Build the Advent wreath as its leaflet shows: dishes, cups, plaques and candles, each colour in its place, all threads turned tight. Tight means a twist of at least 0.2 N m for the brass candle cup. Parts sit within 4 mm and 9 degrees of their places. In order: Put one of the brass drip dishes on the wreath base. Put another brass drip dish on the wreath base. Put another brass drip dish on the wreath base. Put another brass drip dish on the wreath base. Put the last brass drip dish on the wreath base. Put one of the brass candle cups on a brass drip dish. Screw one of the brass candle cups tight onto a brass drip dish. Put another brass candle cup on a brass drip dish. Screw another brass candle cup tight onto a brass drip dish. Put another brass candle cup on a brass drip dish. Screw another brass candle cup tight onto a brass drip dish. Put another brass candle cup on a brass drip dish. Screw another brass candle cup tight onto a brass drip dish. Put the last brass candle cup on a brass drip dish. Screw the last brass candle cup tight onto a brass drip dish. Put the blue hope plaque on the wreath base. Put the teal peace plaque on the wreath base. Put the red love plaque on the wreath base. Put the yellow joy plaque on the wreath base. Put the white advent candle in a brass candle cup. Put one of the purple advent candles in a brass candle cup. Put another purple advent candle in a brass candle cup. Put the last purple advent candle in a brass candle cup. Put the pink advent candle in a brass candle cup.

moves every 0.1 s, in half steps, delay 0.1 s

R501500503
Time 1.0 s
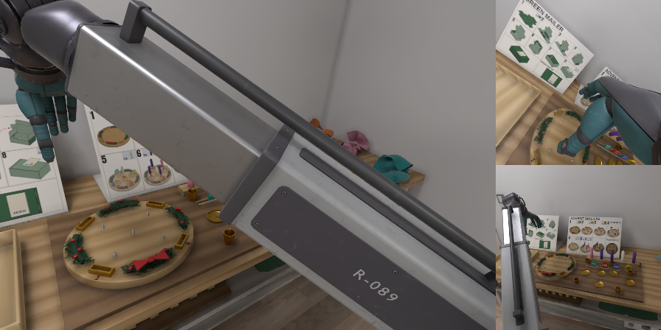C525 R420551363501600500446500584093t515490622i521603619m504605623r487605619l472601598e459511334

R501496503
R501488503e500488500
R501476503e498476499
R501466503e499464497
R501456503e498456499
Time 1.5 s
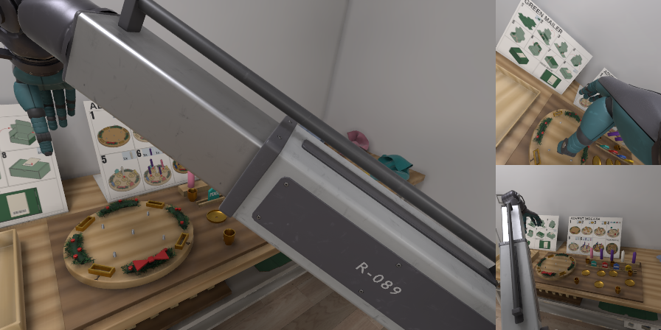C525 R420547363501600500446500584093t515490622i521603619m504605623r487605619l472601598e459508335

R501450503e500450500
R502444501e500446500
R502450501e500452500
R501460503e498460499
R500460504e499460502
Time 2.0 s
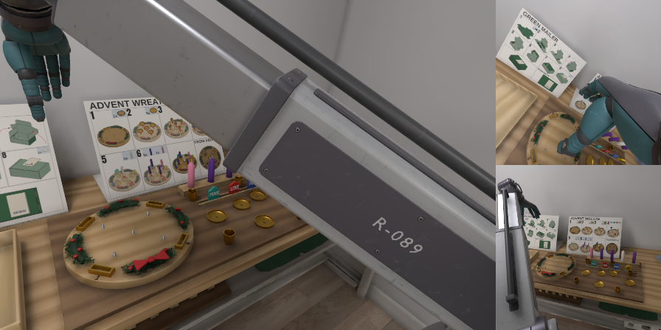C525 R420534362501600500446500584093t515490622i521603619m504605623r487605619l472601598e459495334

R501460503e500460500
R502466504e500466500
R502464504e500464500
R501456503e498456499
R501452503e498454499
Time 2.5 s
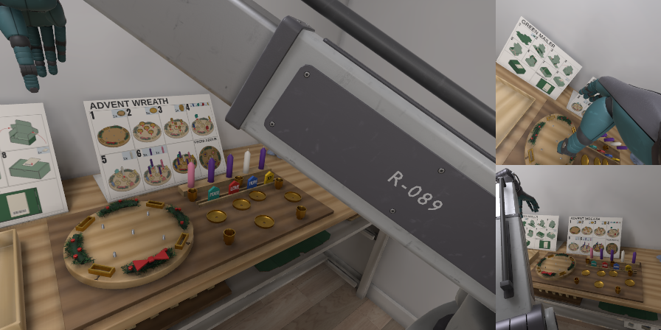C525 R420524363501600500446500584093t515490622i521603619m504605623r487605619l472601598e459484335

R501462503e498462499
R501464503e498462499
R501456503e498458499
R501462503e498462499
R501462503e498462499
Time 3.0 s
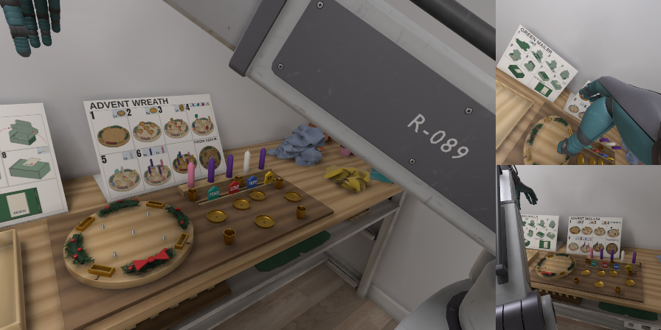C525 R420512363501600500446500584093t515490622i521603619m504605623r487605619l472601598e459473334

R501462503e499460497
R502466504e500466500
R502478504e500478500
R501490503
hold
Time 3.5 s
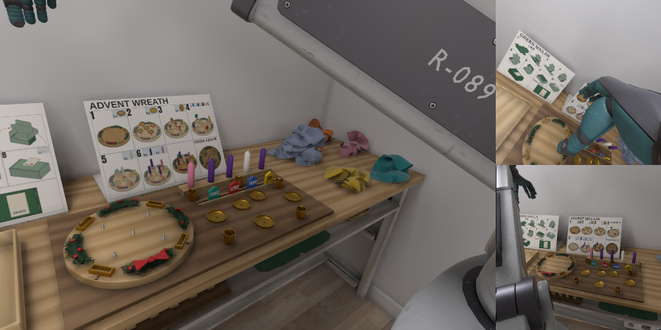C525 R420504363501600500446500584093t515490622i521603619m504605623r487605619l472601598e459464334

hold
hold
hold
B498505500
B493514500
B488524500
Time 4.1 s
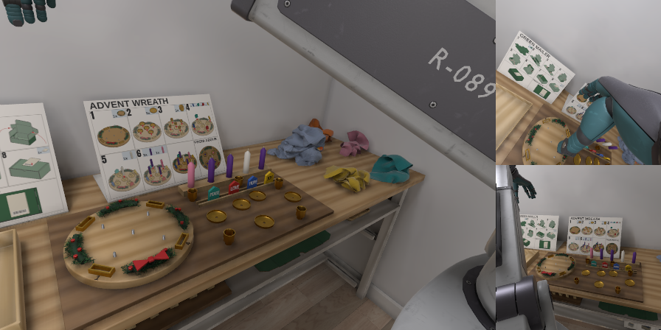C525 R419504362501600500446500584093t515490622i521603619m504605623r487605619l472601598e459464334

B484531499
B483535499
B483535499
B485530500
B489522500
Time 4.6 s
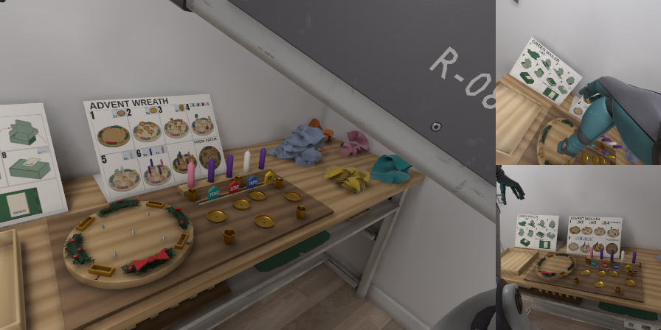C525 R410504346501600500447500585093t515490622i521603619m504605623r487605619l472601598e450464319

B494512500
hold
hold
hold
hold
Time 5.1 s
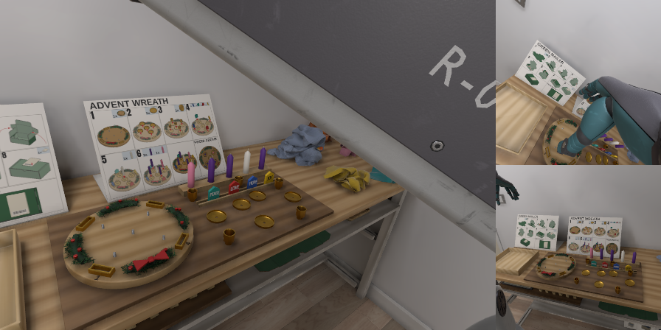C525 R407504341501600500447500585093t515490622i521603619m504605623r487605619l472601598e447464313

hold
hold
hold
hold
Rr500497501
Ri501500500m501500500r500478503l501490505
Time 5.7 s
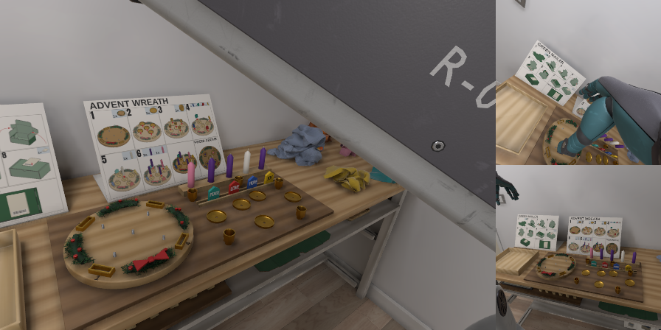C525 R407504341501600500447500585093t515490622i521603619m504605623r487605619l472601598e446464313

Ri502500500m502500500r501450493l503466506
Ri502500500r503434467l507442491
Rr503452460l508446473
Rl506465468
hold
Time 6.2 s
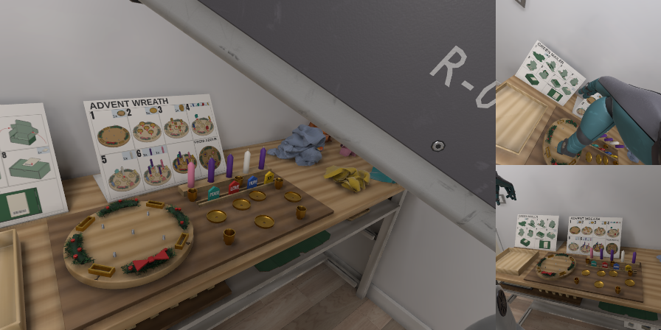C525 R407504341501600500447500585093t515490622i523603619m506605623r490535589l478540587e446464313

Rr501497494l502496491
R506504506t500503500i500498501m500498500r501498495l501499496
R516518517t500506500i500495502m500494500
R530536528t500509500i500492502m500491500
R545554541499500502500t500510500i500491503m500489500
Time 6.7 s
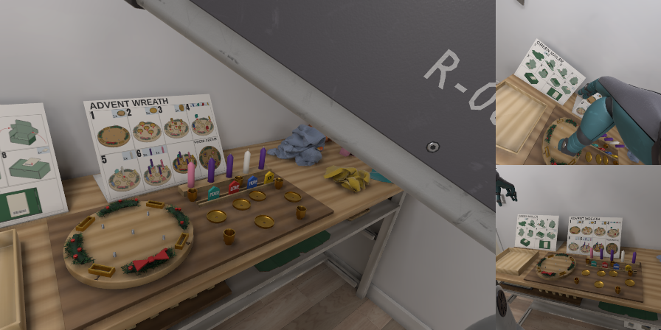C525 R409507343501600500447500585091t515494622i523600620m506601623r491532579l481532571e448465314

R556568550t500510500i500491502m500489500
R565578558t500505500i500493502m500495500
R569582560t500504500m501496500
R571586564500498500500i500496501r500499499
R571584564t500498500i500501500m501500500
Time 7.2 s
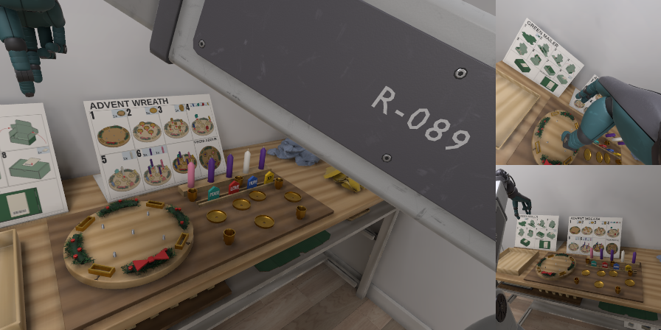C525 R425527357500600499446500584069t515505622i523589623m506590623r492532579l481532571e463482324

R572584562t499500500i500501500m500499500
R570584561t500508500i500498500m499495500r500500498l501500499
R570586561t500500499i500502500m499500500r500500499l501500500
R571586564501500498500t500500499i501500500m500501500
R571584564t500497500i500501500
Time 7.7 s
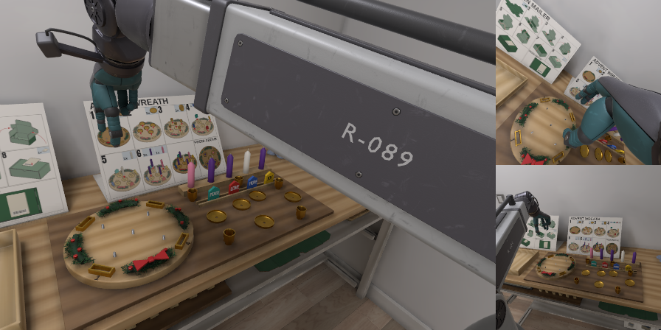C525 R445551373500600499445501584065t515508622i523589623m506587623r492531578l482532570e481502336

R572584562
R572584562
R572586562
R570584561503498499500
R570584561
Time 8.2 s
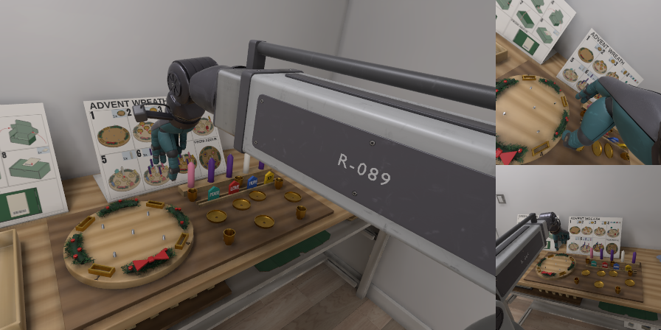C525 R464574389500600499445501584067t515506622i523589623m506589623r492531578l482532570e498522349

R572584562
R571586564
R569584563
R567582559
R557578549
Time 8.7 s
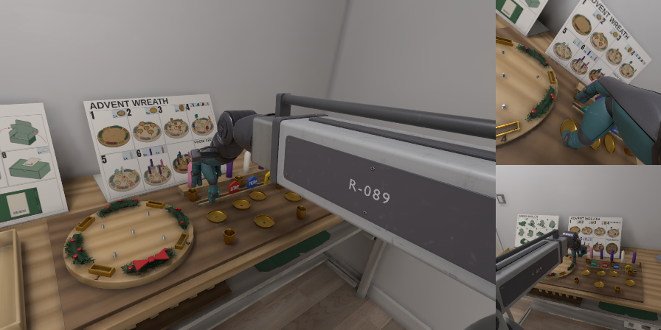C525 R483597406500600500444500583067t515506622i523589623m506589623r492531578l482532570e513540362

R540568534
R522556518
R508540507
R501520503
hold
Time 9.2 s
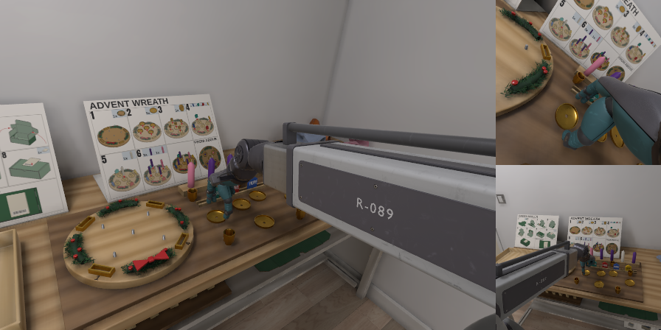C525 R491612411500600500444500583067t515506622i523589623m506589623r492531578l482532570e520554369

hold
hold
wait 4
R501504503
R499508502
R498510499
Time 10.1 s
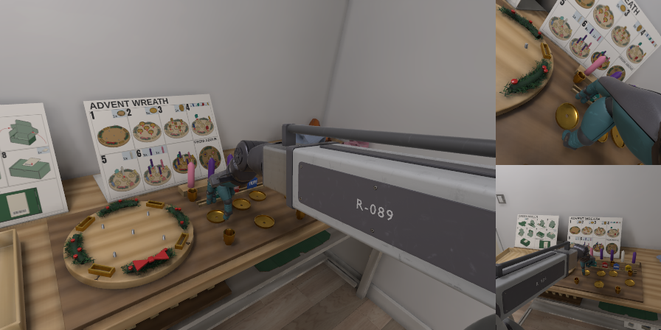C525 R491613412500600500444500583067t515506622i523589623m506589623r492531578l482532570e520555370

R497510498
R497512501
R497512501
R500512500
R500512500
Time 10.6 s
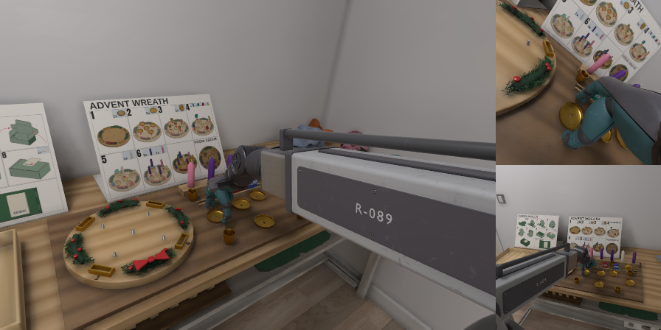C525 R490616411500600500444500583067t515506622i523589623m506589623r492531578l482532570e519558369

R499510502
R499510502
R501510503
R501508503
R500500500
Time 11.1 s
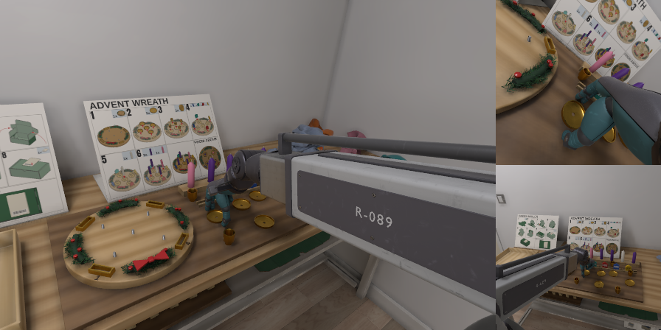C525 R490618411500600500444500583068t515506622i523589623m506589623r492531578l482532570e519560369

hold
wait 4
Rt500503500m500498500
R501500503t500506500i500496500m500494500
Rt500509500i500493500m500491500
Rt500511500i500490500m500489500
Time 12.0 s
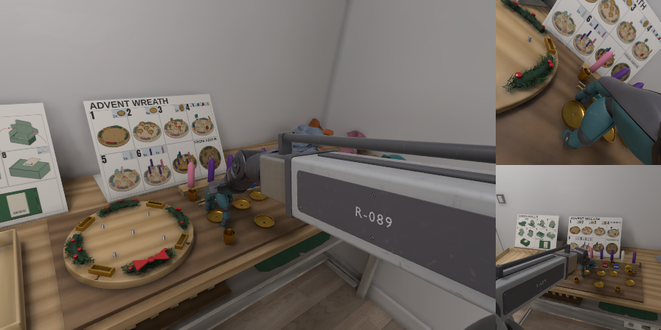C525 R490618411500600500444500583064t515508622i523588623m506587623r492531578l482532570e519560369

Ri500490500m500495500
Rt500502500i500496500m500499500
Rt500498499i500501500m500497499
Rt500504499i500498500m500494499r500499497l501500498
Rt501511498i500495500m500492498r500499496l501499496
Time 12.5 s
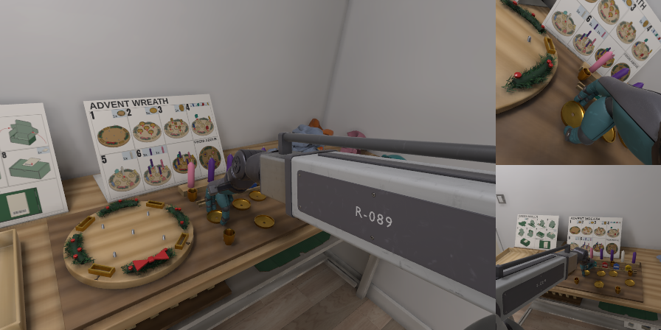C525 R490618411500600500444500583052t515513622i524580623m506580623r492531578l482532570e519560369

Rt501513498i500493499r500499496l502499496
Rt501515497i499491499m500490498r500499496l502499496
R499498502r500499496l502500496
R500492500t500514498r500499496l501499496
R500484500r500499496l501499496
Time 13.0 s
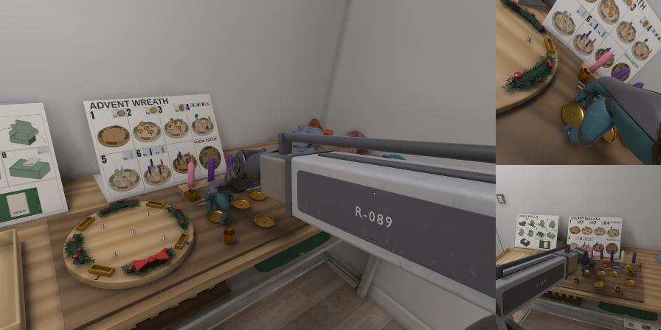C525 R490618411500600500444500583048t516515622i524578623m506578623r492530573l483531564e519559369

R499468502r500499496l501500496
R492452498500498500500t500515497r500499496
R474442484500496500500t501511498i500492500m500493499r500499496
R451444473500492500500t499494502i501503501m500505502r500500499l500501502
R436464463498488499500t499493503m500506502r499502507l499501509
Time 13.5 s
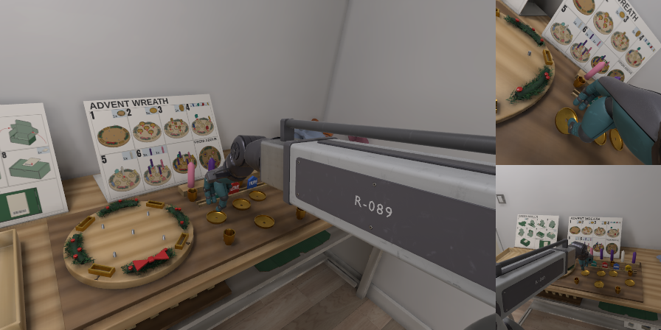C525 R487608410500600500443500582025t516529620i523569622m506568621r492528568l484530559e518551368

R454488475t499493502
R484500492499498502500
Rr500501503
Rr500501503l500501502
Rl500501502
